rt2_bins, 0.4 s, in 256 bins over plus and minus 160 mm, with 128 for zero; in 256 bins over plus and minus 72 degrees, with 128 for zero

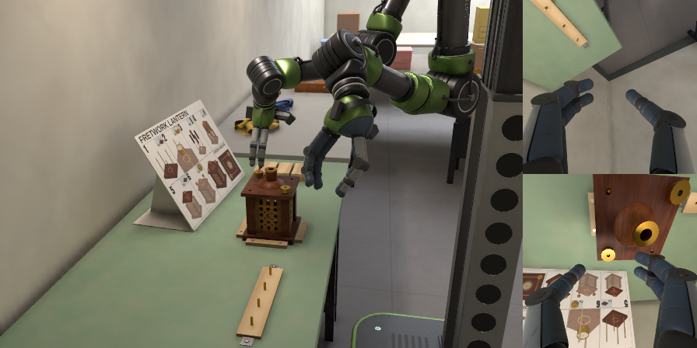R 502 113 977, 12 9 -99, -12 99 8, 70, tips 0 -44 145, 12 43 147, -12 43 147. L 271 558 1105, 25 43 -87, -78 62 9, 46, tips 0 32 146, 12 -31 146, -12 -31 147. Base. Camera 198 1335 1441, 22 -90 -38, -97 -23 -3

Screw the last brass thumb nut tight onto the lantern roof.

0 105 109 163 119 111 187 114 128 128 128 128 128 128 128 128 128 128 128 128 128 128 128 162 128 128 128 128 128 128 128 128 128 128 128 128
